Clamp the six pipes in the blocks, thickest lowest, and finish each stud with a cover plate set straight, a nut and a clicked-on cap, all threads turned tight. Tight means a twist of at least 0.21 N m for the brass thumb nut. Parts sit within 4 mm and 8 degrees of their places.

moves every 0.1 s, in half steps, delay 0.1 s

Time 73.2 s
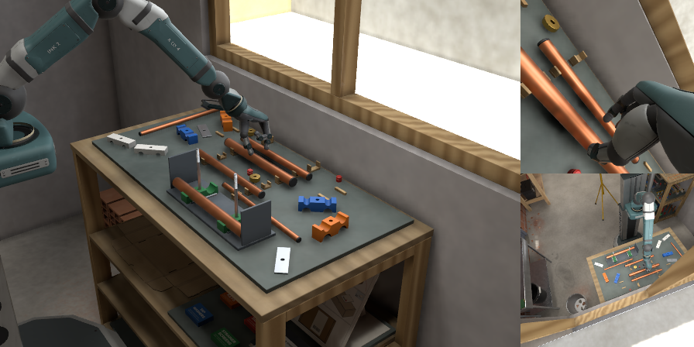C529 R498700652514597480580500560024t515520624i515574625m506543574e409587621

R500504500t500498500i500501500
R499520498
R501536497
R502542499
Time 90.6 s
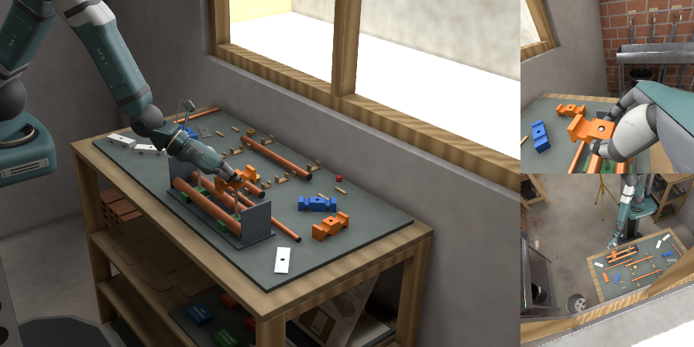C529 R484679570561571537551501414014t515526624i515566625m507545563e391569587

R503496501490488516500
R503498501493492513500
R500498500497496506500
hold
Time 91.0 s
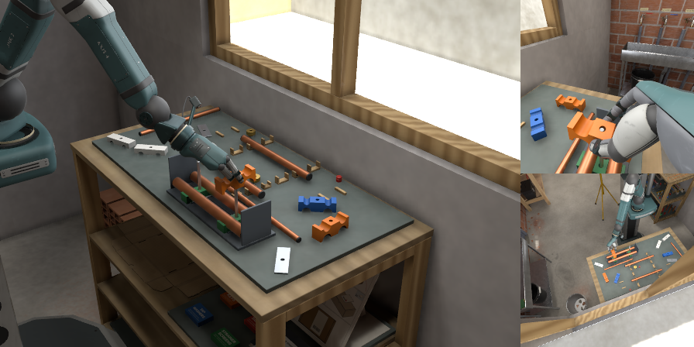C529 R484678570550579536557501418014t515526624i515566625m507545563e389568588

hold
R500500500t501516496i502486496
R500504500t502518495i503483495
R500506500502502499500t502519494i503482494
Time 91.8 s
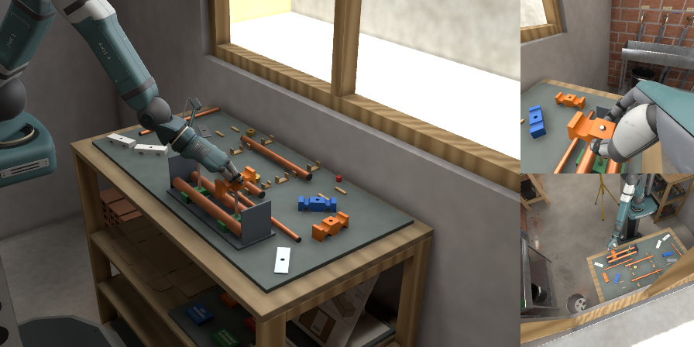C529 R484680570549579536557502418013t515527624i515566625m507545563e390569587

R500508500
R500510500
R500510500
R500510500
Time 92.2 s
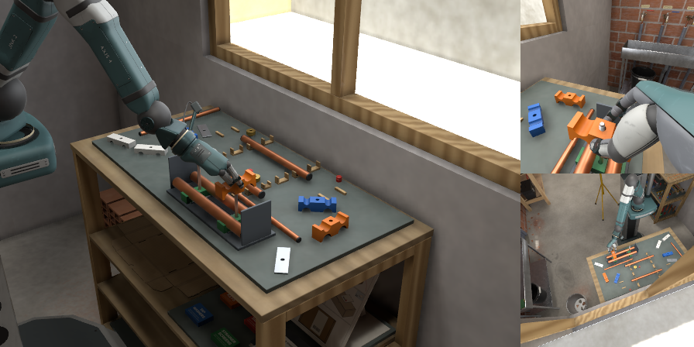C529 R484682570549579536557501418013t515527624i515566625m507545563e392570587

R500510500
R500510500
R500510500
R500510500
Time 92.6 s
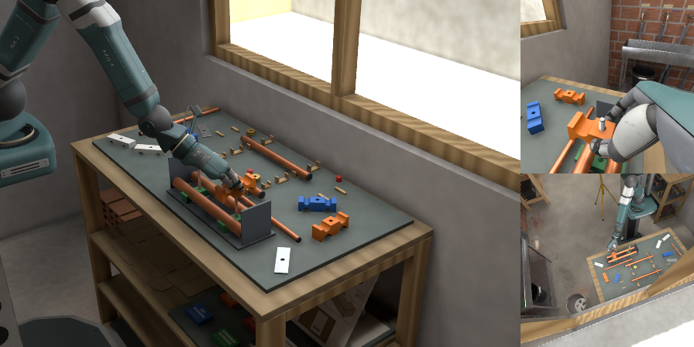C529 R484685570549579536557502418013t515527624i515566625m507545563e393571586

R500510500
R500508500
hold
hold
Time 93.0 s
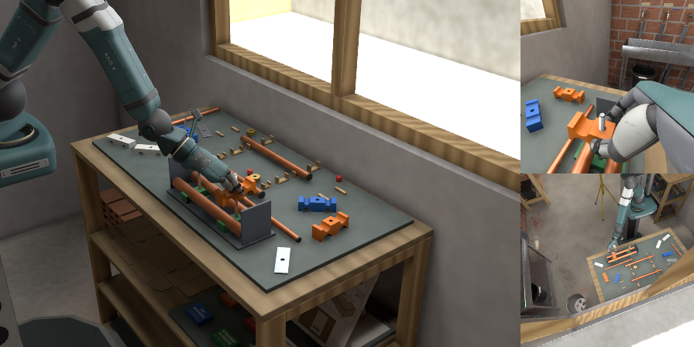C529 R484687570549579536557502418013t515527624i515566625m507545563e395572586

hold
R500518500
R498538501
R498552501
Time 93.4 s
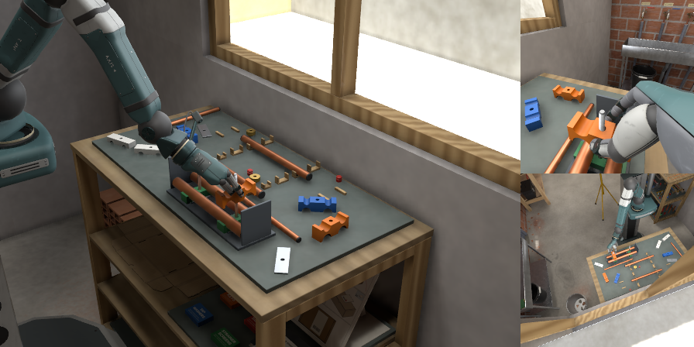C529 R484689570550579536557501418013t515527624i515566625m507545563e396573586

R498550501
R498540501
R498530501
hold
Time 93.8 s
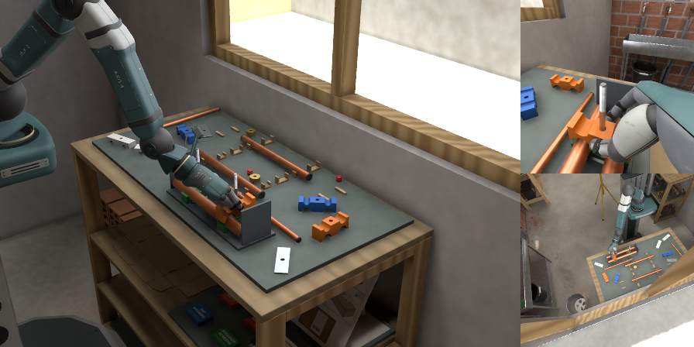C529 R484699571549579536557501418013t515527624i515566625m507545563e403579584

hold
R500500500
hold
Rt501514496i502486496
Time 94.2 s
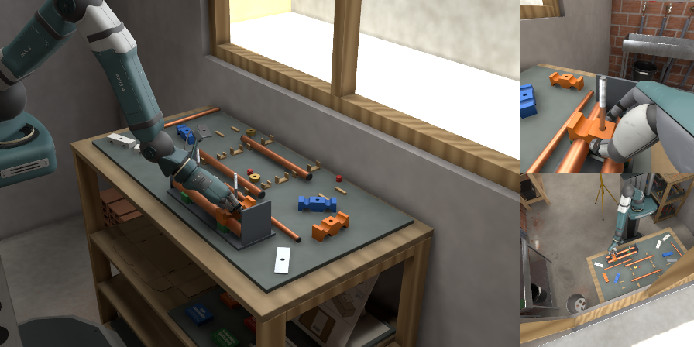C529 R484700571549579536557501418013t515527624i515566625m507545563e404580584

Rt501505499i501495499
Rt500499500i500501500
Rt500497500i500503500
Rt500495500i500505500
Rt500492500i500508500m500499505
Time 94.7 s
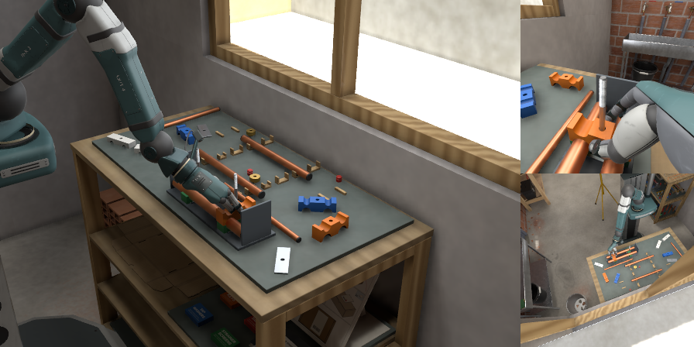C529 R484700571549579536557502418016t515525624i515568625m507545563e404580584

Rt500494500m500500506
Rt500497500i500504500m500500506
Rm500500506
Rm500499505
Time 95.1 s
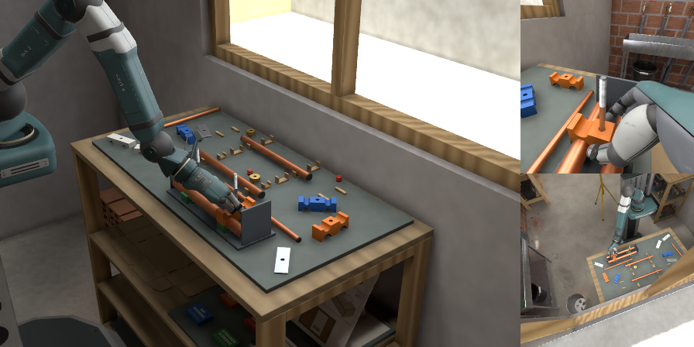C529 R484700571549579536557502418027t515518624i515575625m507544569e404580584

R498496501
R498476501
R500452500m500500501
R502424499
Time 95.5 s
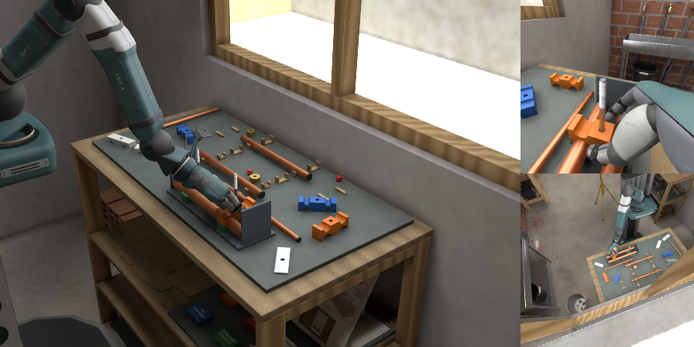C529 R484698571549579536557502418026t515518624i515575625m507543573e403579584

R506406499
R522402500
R544414497500498500500
R569452493
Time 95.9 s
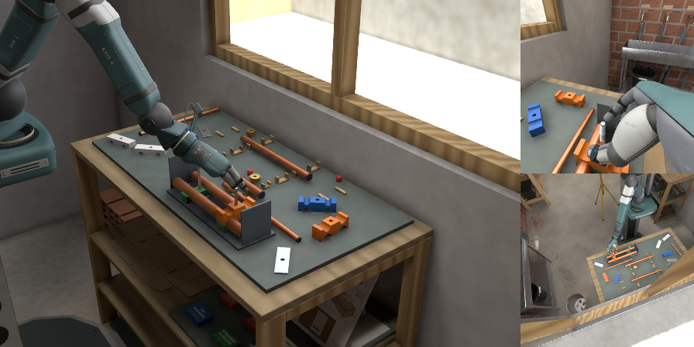C529 R486680570550579536557501418026t515518624i515575625m507543574e391569587

R590490491498496501500
R596524490498496501500
R594540489498496501500
R587550490
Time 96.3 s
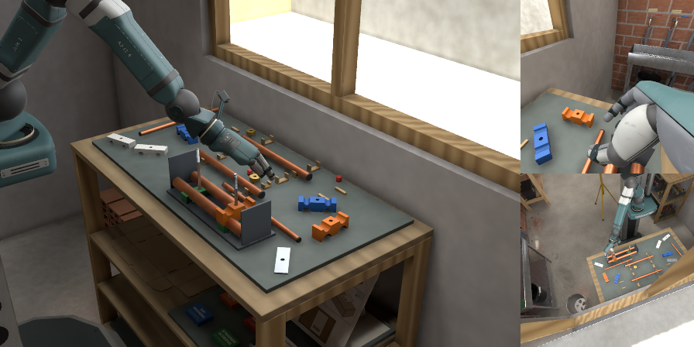C529 R503676569548580537559502420026t515518624i515575625m507543574e398574586

R586556491497496499500
R586560491
R583562490499498498500
R583562490499498498500
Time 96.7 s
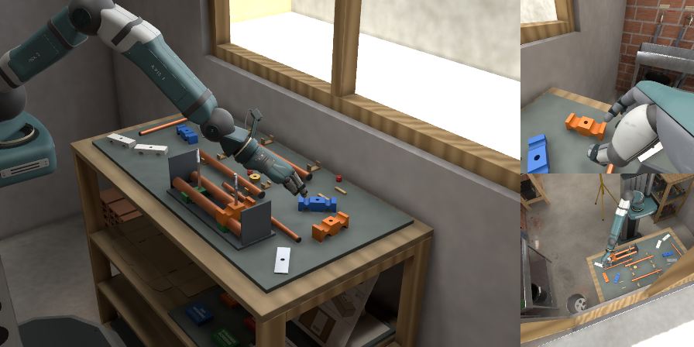C529 R521687567546581537562501421026t515518624i515575625m507543574e412589584

R580560489497498499500
R565548491
R545536492499498498500
R522518495499500498500
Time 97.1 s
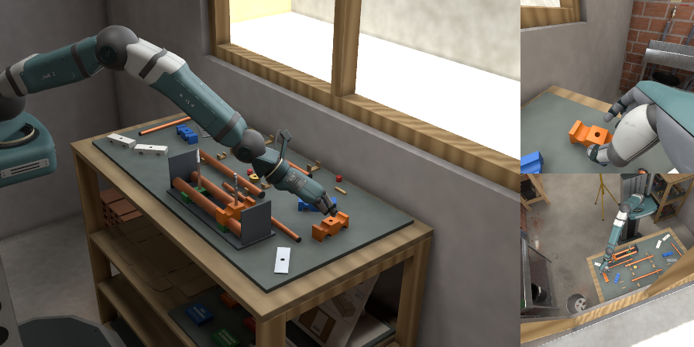C529 R538699565545581537563501422026t515518624i515575625m507543574e423608582

R507506496
hold
hold
R501518497
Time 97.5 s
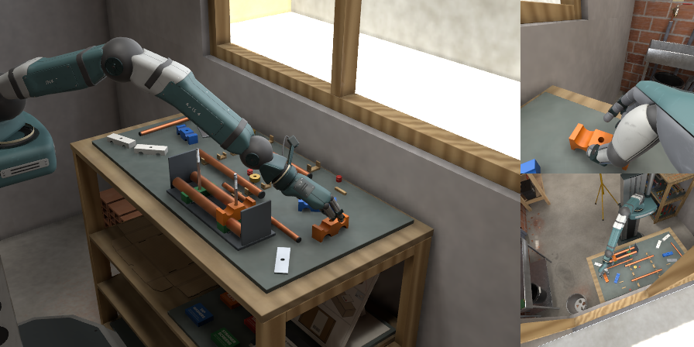C529 R541701565546581537563500423026t515518624i515575625m507543574e424612582

R501532497
R500538500
R500530500
R498518501
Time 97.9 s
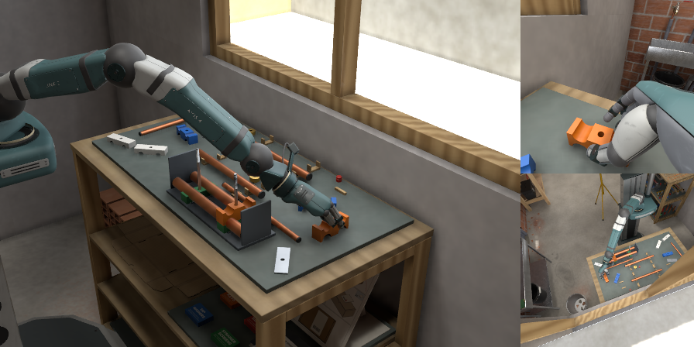C529 R541706564546581537563500422026t515518624i515575625m507543574e425616582

hold
R500500500
hold
Rt500505500i500495500
hold
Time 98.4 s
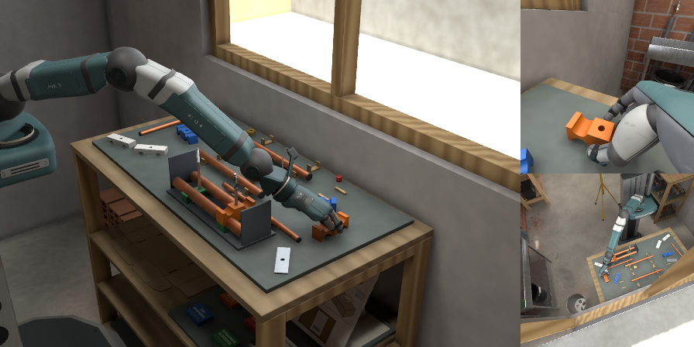C529 R541709564546581537563500422026t515518624i515575625m507543574e426618582

Ri500495500
Rt500504500i500495500
Ri500495500
Rt500503500i500495500
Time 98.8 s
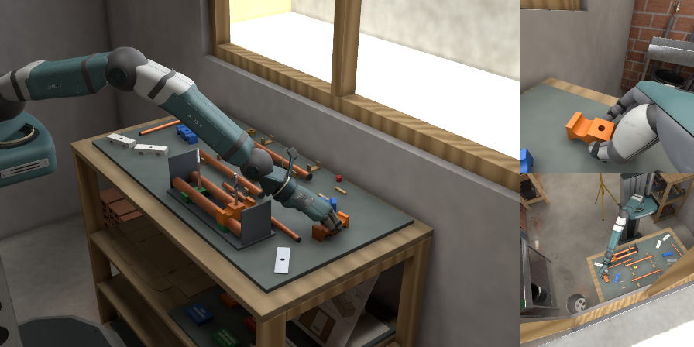C529 R541709564546581537563500422019t515523624i515570625m507543574e426618582

Rt500498500i500495500
Rt500501500i500498500
Rt501506499i501495499m500500499
Rt501511498i501492498m500500497
R500498500t501511497i501491497
R500486500t501512498i501489497m500500497
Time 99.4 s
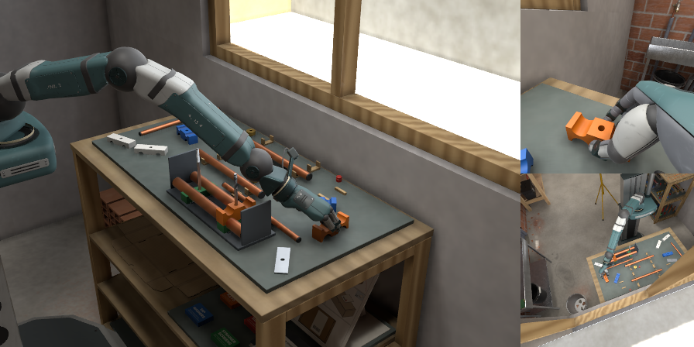C529 R541709564546581537563500422015t515525624i515566626m507543573e426618582

R496472505m500500497
R477458521500498500500m500500497
R457452543500494500500m500500497
R440452563500492500500
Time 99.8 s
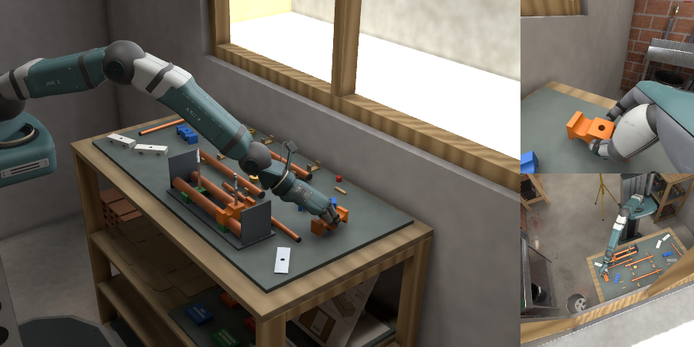C529 R539704566546581537564500423014t515526624i515566625m507543569e424612582

R430460573501490502500i502489497m500500497
R427464577501490502500
R426464579501488502500m500500497
R427464581500488500500
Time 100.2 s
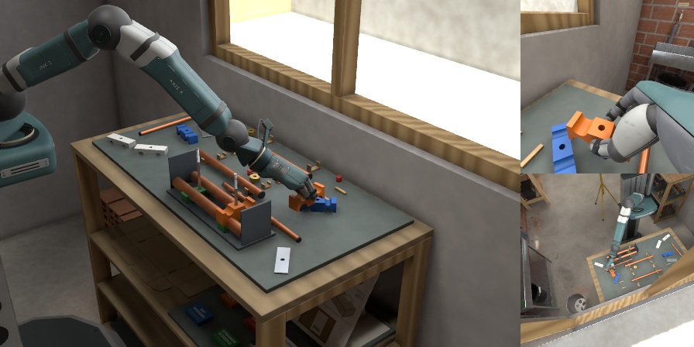C529 R525694580543581540568500427014t515526624i515566625m507543566e417594588

R426464582500488500500
R426468582501488502500m500501498
R426470582501486502500
R425472585501484502500
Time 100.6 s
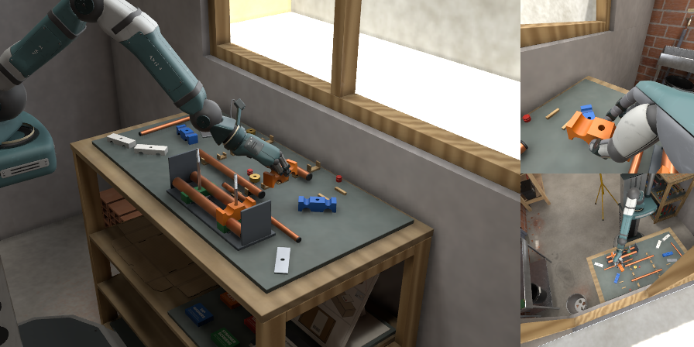C529 R509687596540581543574499432014t515526624i515566625m507544564e407581595

R423474586501484502500
R423478586501484502500
R423482586500482500500
R423484586500482500500
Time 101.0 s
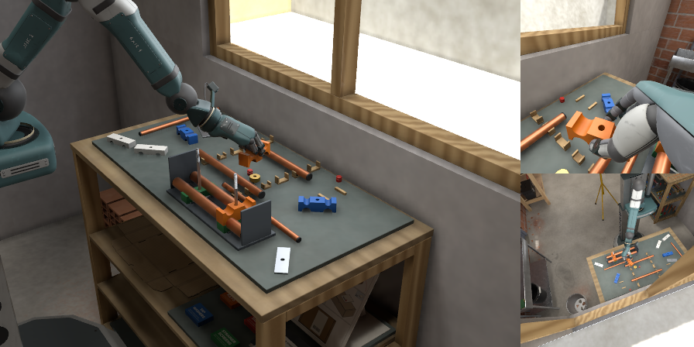C529 R493682613535581547580500441014t515526624i515566625m507544563e396572601

R423486586501482502500
R424488587501480502500
R422488588500478500500
R422488588500478500500
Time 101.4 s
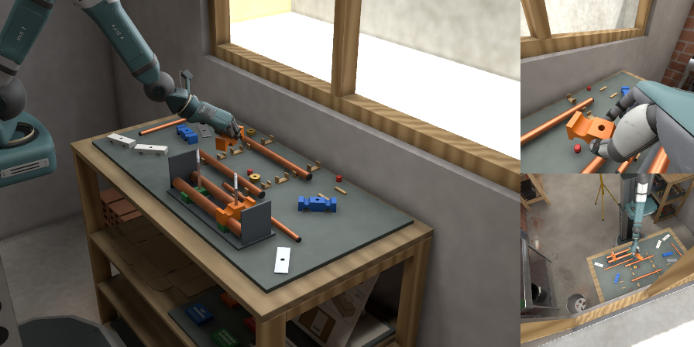C529 R477679630529581551588499452014t515526624i515566625m507544563e386565606

R421488587501478502500
R422490588501476502500
R422490588501476502500
R422490588501474502500
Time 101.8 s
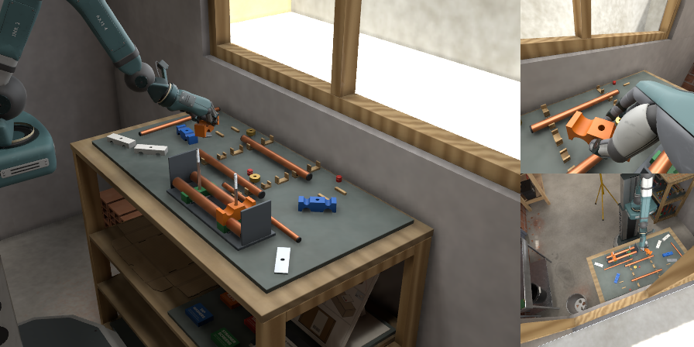C529 R461676647520581555594499466014t515526624i515566625m507544563e377562610

R421488587500474500500
R421488587500472500500
R420488589501472502500
R420488589501472502500
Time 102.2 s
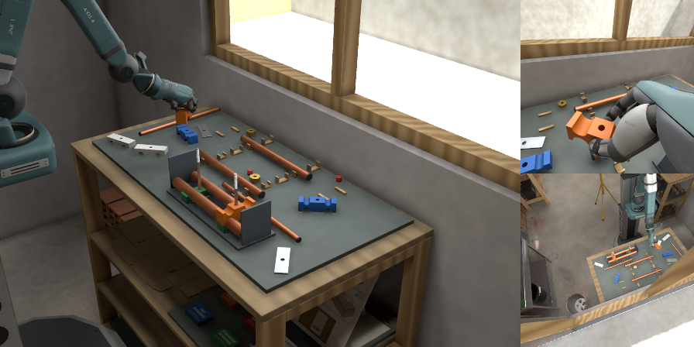C529 R444674664510581557599499484014t515526624i515566625m507544563e369559613

R420488589501472502500
R420488589503472501500
R419488587501472502500
R419490587500470500500
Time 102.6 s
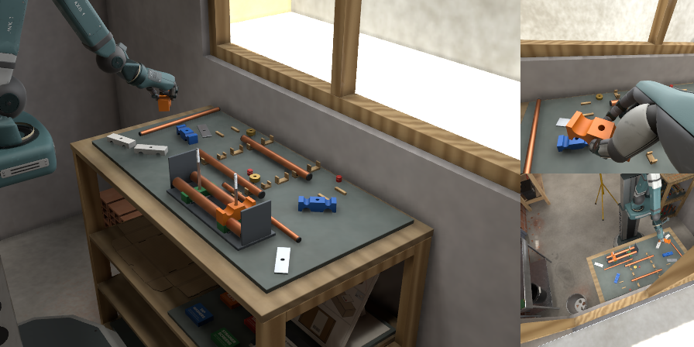C529 R428672681498581559600500504014t515526624i515566625m507544563e363558615

R418488588500470500500
R418488588501472502500
R419488590501472502500
R418488588503472501500
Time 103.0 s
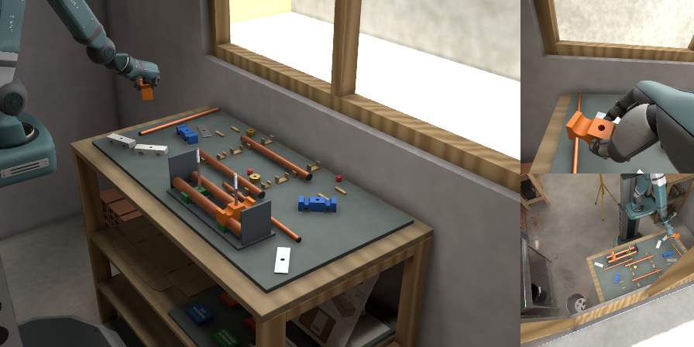C529 R412669698486581556597500524014t515526624i515566625m507544563e360558618

R419488587503474501500
R419488587501474502500
R418488588500474500500
R417488587501476502500
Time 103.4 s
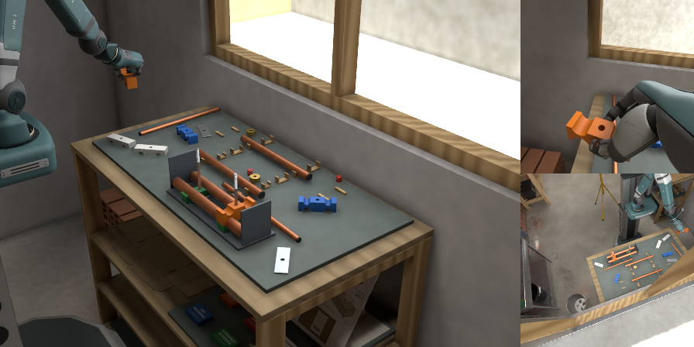C529 R396667716476581553591500542014t515526624i515566625m507544563e358559623

R419488583501478502500
R433490569501482502500
R448492552500486500500
R470496529
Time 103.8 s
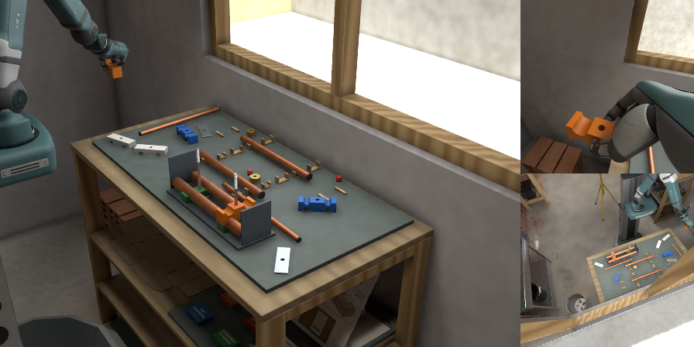C529 R380665732468581549583500555014t515526624i515566625m507544563e356561630

R486498512
hold
hold
R500500500 B499500500
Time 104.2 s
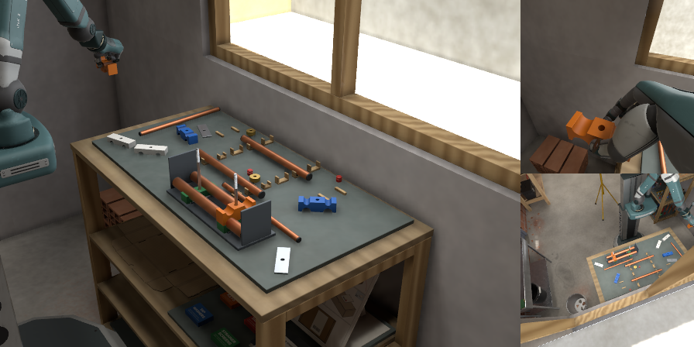C529 R376664735466581547581500558014t515526624i515566625m507544563e355561631

B491500500
B479500500
R496498497502500499500 B472500500
B476500500
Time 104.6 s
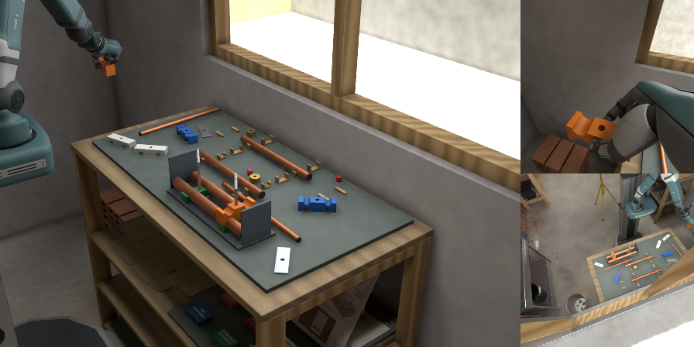C529 R374665734466581547581500558014t515526624i515566625m507544563e352561629

hold
B498500496
B502500489
B501500481
